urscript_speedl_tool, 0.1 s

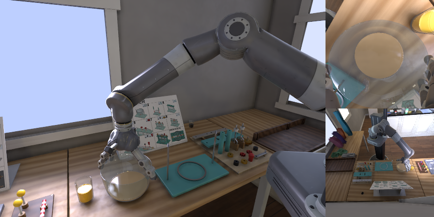R -138 445 568, 0 100 0, -91 0 42, 152, tips 0 -115 161, 30 104 170, 0 111 164, -30 104 171. Base. Camera 1342, 0 32 95, 100 -1 0

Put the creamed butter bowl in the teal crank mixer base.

speedl(in_tool([0.000, 0.000, 0.000, 0.00, 0.00, 0.00]), a=5)
rq_move(0)
set_thumb([0.000, 0.147, 0.056])
set_index([0.000, -0.089, 0.030])
set_middle([0.000, -0.082, 0.030])
set_ring([0.000, -0.089, 0.030])
set_base([0.000, 0.000, 0.00])
